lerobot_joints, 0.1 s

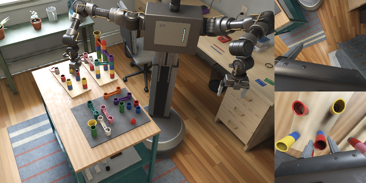R joints 81 109 -120 103 -52 -5 -4, 129 -668 98, 0 0 -100, -100 10 0, 48. L joints 129 32 -128 91 -75 32 142, 539 329 420, 1 0 -100, 0 100 0, 110. Torso joints 860. Base. Camera 1524 -93 1368, -70 -6 -71, -11 99 3
{"right_j1.pos": 80.8, "right_j2.pos": 109.5, "right_j3.pos": -119.9, "right_j4.pos": 102.6, "right_j5.pos": -52.5, "right_j6.pos": -5.0, "right_j7.pos": -3.9, "right_grip.pos": 43, "left_j1.pos": 129.3, "left_j2.pos": 32.4, "left_j3.pos": -128.4, "left_j4.pos": 91.2, "left_j5.pos": -74.8, "left_j6.pos": 32.0, "left_j7.pos": 141.7, "left_grip.pos": 100, "t1.pos": 859.8, "forward.pos": 0.0, "left.pos": 0.0, "turn_left.pos": 0.0}

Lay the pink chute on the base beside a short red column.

{"right_j1.pos": 80.1, "right_j2.pos": 112.0, "right_j3.pos": -112.8, "right_j4.pos": 105.6, "right_j5.pos": -58.8, "right_j6.pos": -4.8, "right_j7.pos": -2.5, "right_grip.pos": 43, "left_j1.pos": 129.5, "left_j2.pos": 32.5, "left_j3.pos": -128.5, "left_j4.pos": 91.2, "left_j5.pos": -74.9, "left_j6.pos": 32.2, "left_j7.pos": 141.5, "left_grip.pos": 100, "t1.pos": 857.8, "forward.pos": 0.2, "left.pos": 0.0, "turn_left.pos": 0.0}
